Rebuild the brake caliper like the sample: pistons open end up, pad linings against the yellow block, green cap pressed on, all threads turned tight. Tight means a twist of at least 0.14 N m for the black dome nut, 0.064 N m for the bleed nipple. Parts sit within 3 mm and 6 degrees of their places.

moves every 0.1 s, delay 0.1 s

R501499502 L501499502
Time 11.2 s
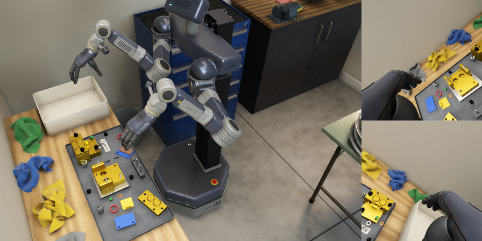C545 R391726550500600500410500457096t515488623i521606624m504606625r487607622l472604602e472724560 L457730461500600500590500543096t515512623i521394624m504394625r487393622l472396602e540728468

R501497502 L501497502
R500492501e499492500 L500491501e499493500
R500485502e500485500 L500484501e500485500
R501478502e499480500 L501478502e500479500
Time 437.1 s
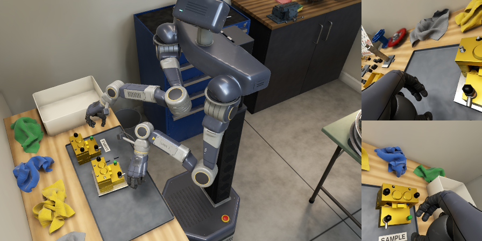C545 R399774524500600501400500505029t515525624i524569625m506568625r490540566l479539559e495709492 L448795459500600500525500597028t515475624i523432626m506432626r490460566l478461560e521769450

R499498513500488500500 L493502513501489501500e486502519
R499498513500489500500 L495502511501490500500e495507536
R499498514499490500500 L497504511500490500500e499507539
R499498514499490500500 L497505510499490500500e498505536
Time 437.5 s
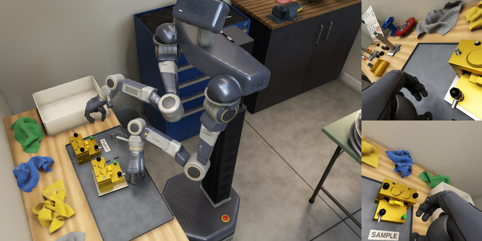C545 R398773530500600501401500486029t515525624i524569625m506568625r490540566l479539559e488720493 L445797464500600501507499600028t515475624i523432626m506432626r490460566l478461560e514770458

R499499514500490500500 L496505510499489500500e496502534
R498499514500490500500 L496505511500488500500e494499534
R498498515500489500500 L495505512500487500500e492497534
R499497515500488500500 L495506513500486500500e490495533
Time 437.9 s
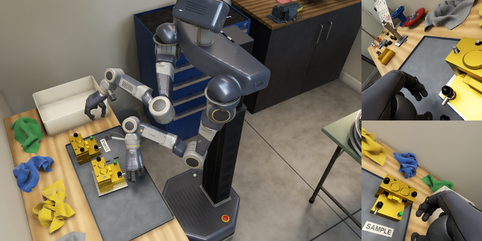C545 R397772536500600501404500471029t515525624i524569625m506568625r490540566l479539559e479725495 L443799468500600500489500599028t515475624i523432626m506432626r490460566l478461560e512771474

R499498516500488500500 L495506514500486501500e489493529
R499498514500489500500 L496505513500488500500e489493523
R499499511500491499500 L497504510500490500500e490493518
R500499506499495499500 L498502505
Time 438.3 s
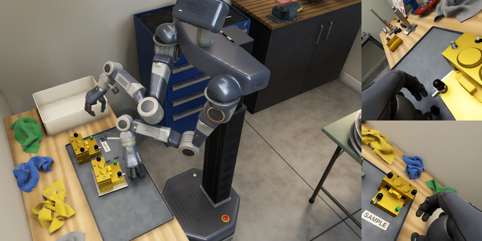C545 R396771543500600501411500454029t515525624i524569625m506568625r490540566l479539559e467729499 L440802474500600500470500595028t515475624i523432626m506432626r490460566l478461560e508768486

R501499502 L500500501
hold
hold
hold
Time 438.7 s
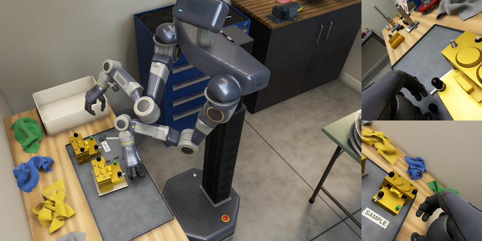C545 R396771543500600500412500452029t515525624i524569625m506568625r490540566l479539559e463730500 L440802475500600500467500595028t515475624i523432626m506432626r490460566l478461560e507767489

hold
hold
R501499499 L501500499500499500500
hold
hold
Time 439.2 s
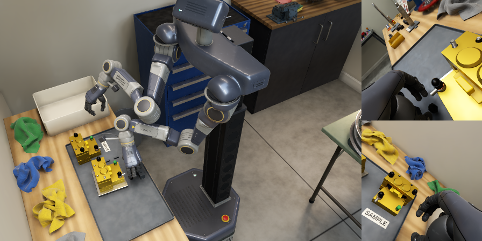C545 R396771543500600500412500452029t515525624i524569625m506568625r490540566l479539559e463730500 L440802474500600500467500594028t515475624i523432626m506432626r490460566l478461560e507767489

L501499500
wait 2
R501499501500501500500
R500497503499503500500
R499495504498505500500e497500501
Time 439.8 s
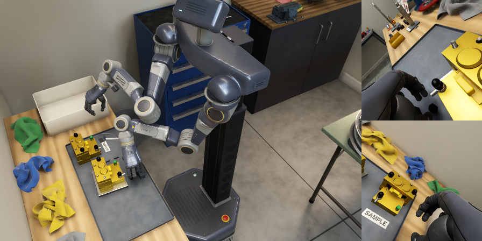C545 R396771543500600500412500453029t515525624i524569625m506568625r490540566l479539559e463730500 L440802474500600500467500594028t515475624i523432626m506432626r490460566l478461560e506767489

R499493505497507499500e496501502
R498492507496510498500e494500501
R497491509496512498500e492498502
R497488510495514499500e491496502
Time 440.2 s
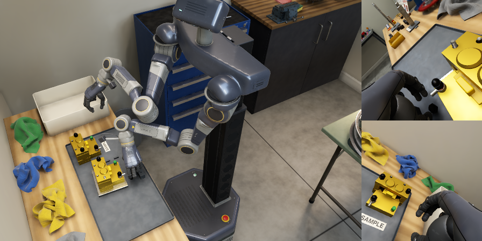C545 R394768546502600495406500465029t515525624i524569625m506568625r490540566l479539559e461729501 L440802474500600500467500594028t515475624i523432626m506432626r490460566l478461560e507767489

R497486512493516499500e489497503
R496485514492518499500e487498504
R496484516491520498500e486497505
R496482518491521499500e485496506
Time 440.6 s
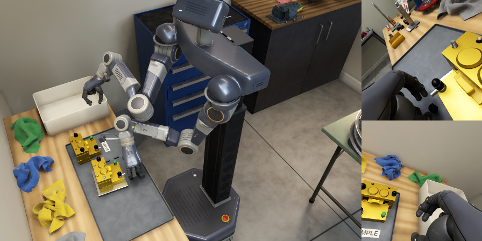C545 R392762551501599483400500490029t515525624i524569625m506568625r490540566l479539559e456728502 L440802474500600500467500594028t515475624i523432626m506432626r490460566l478461560e506767489

R495480521490523500500e484496506
R495478523488526500500e482498508
R496475526487527501500e480499511
R497473530486528503500e479500513
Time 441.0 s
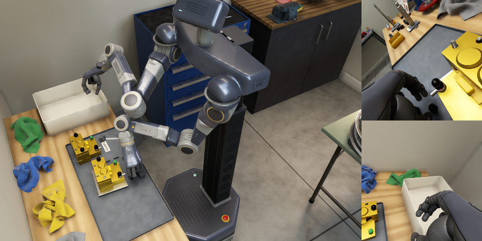C545 R389753560493594468404502527029t515525624i524569625m506568625r490540566l479539559e449726505 L440802474500600500467500594028t515475624i523432626m506432626r490460566l478461560e506767489

R497470533485530505500e478502517
R499467537484531508500e477506521
R500463539484530511500e476510527
R497454537487524517500e477517534
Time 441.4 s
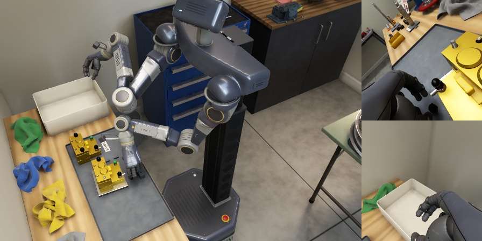C545 R387738576466583456426505567029t515525624i524569625m506568625r490540566l479539559e438727513 L440802474500600500467500594028t515475624i523432626m506432626r490460566l478461560e506767489

R491448522496509521500e483525537
R486452497507492521500e494530534
R483463474516479518500e504532527
R486473459520472515500e509531524
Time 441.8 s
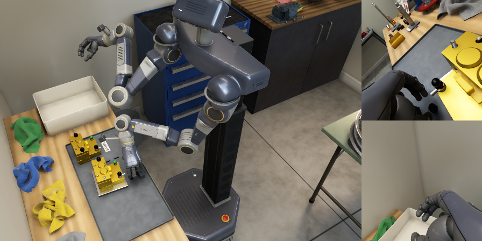C545 R381717581442569457430485570029t515525624i524569625m506568625r490540566l479539559e431737528 L440802474500600500467500594028t515475624i523432626m506432626r490460566l478461560e506767489

R491481450520469514500e512529524
R497489445520467512500e513528524
R504495444519466511500e512526528
R507497453518470509500e509521531
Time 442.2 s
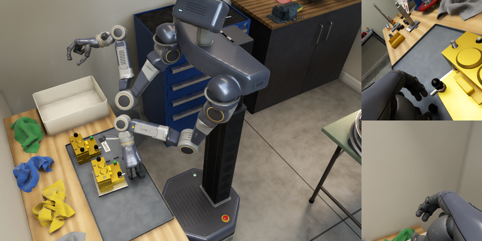C545 R378711559450573454414455522029t515525624i524569625m506568625r490540566l479539559e435750539 L440802474500600500467500594028t515475624i523432626m506432626r490460566l478461560e507767489

R505496469516479507500e503513533
R501494484513488506500e498507534
R498495493512493505500e496504535
R497497497512495504500e496502535
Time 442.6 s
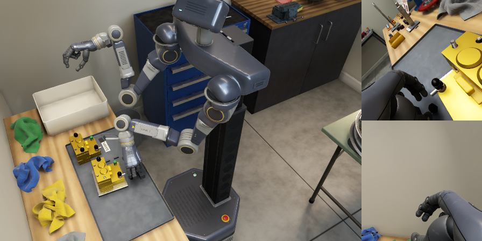C545 R379709548455579459417446487029t515525624i524569625m506568625r490540566l479539559e436756554 L440802474500600500467500594028t515475624i523432626m506432626r490460566l478461560e506767489

R498502498512495502500e499501534
R499507498511496500500e502500534
R499511498511496498500e504500534
R500516499510496497500e506500532
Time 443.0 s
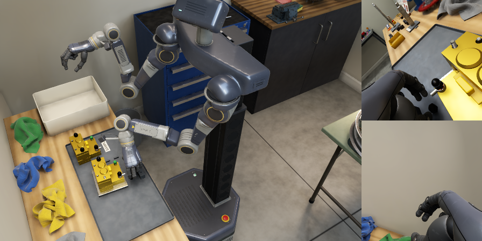C545 R377712548456585471419449472029t515525624i524569625m506568625r490540566l479539559e435756570 L440802474500600500467500594028t515475624i523432626m506432626r490460566l478461560e506767489

R501519501510496496500e508500531
R502521502509497495500e509500530
R503523503508497494500e510499528
R504526503508497493500e511499526
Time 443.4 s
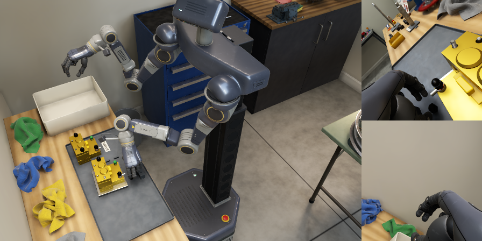C545 R377721549464592482417460461029t515525624i524569625m506568625r490540566l479539559e439756584 L440802474500600500467500594028t515475624i523432626m506432626r490460566l478461560e507767489

R505526504507498493500e512499524
R506526506506499492500e513499522
R507527506505499492500e513498520
R508526506505498492500e513498518
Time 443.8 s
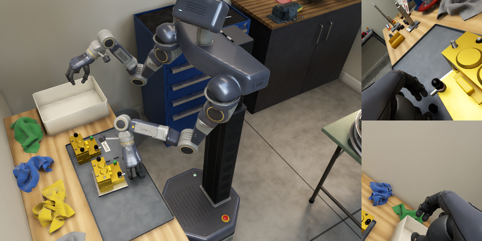C545 R379734552476597491414475455029t515525624i524569625m506568625r490540566l479539559e444756595 L440802474500600500467500594028t515475624i523432626m506432626r490460566l478461560e506767489

R508525506504499492500e512498516
R508523506503500493500e512498515
R509521506503499493500e511499513
R509519506503499494500e510498511
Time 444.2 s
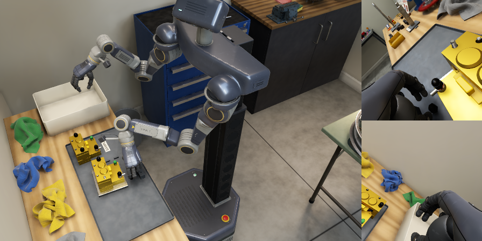C545 R383745555488599496413487453029t515525624i524569625m506568625r490540566l479539559e450755602 L440802474500600500467500594028t515475624i523432626m506432626r490460566l478461560e506767489

R509517505502500494500e509499510
R508515504501500495500e508499508
R507512503501500496500e507499506
R507509503501500496500e505499504
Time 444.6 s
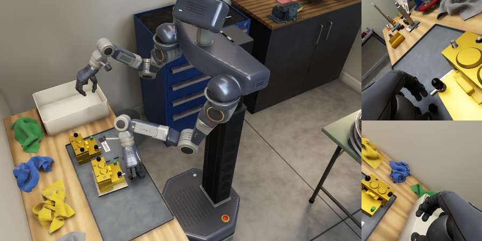C545 R386753558496600499412496452029t515525624i524569625m506568625r490540566l479539559e455755606 L440802474500600500467500594028t515475624i523432626m506432626r490460566l478461560e506767489

R506507502501500497500e503499503
R504504501e502499503
R502501500
R501500500500500500500
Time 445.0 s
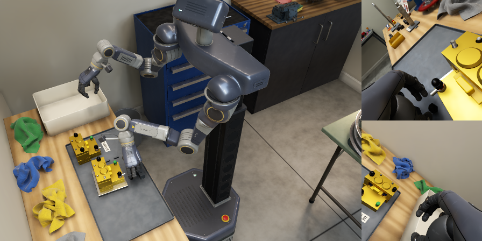C545 R388756559500600500412500452029t515525624i524569625m506568625r490540566l479539559e457755608 L440802474500600500467500594028t515475624i523432626m506432626r490460566l478461560e506767489

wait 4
R502498499
hold
hold
R502499499
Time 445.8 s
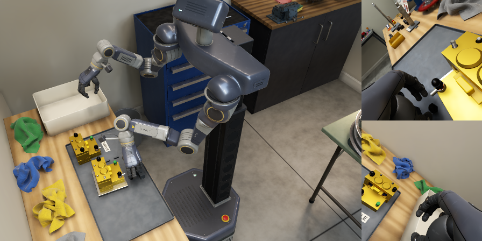C545 R388756558500600500412500452029t515525624i524569625m506568625r490540566l479539559e457755608 L440802474500600500467500594028t515475624i523432626m506432626r490460566l478461560e506767489

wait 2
L501505500501501500500
L501510500501502500500
L501513500
L501514500
